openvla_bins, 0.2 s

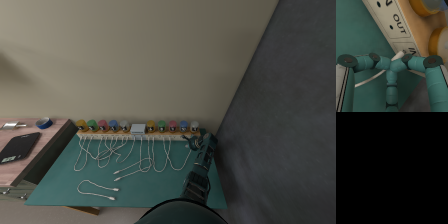R 181 226 876, 1 14 99, 87 -49 6, 0, tips 0 -10 137, 5 3 134, -9 5 137. Base. Head 17 43. Camera 801, 0 -73 -68

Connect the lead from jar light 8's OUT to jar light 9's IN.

129 123 132 128 128 128 10 128 128 128 127 128 127 129 128 127 128 128 128 128 128
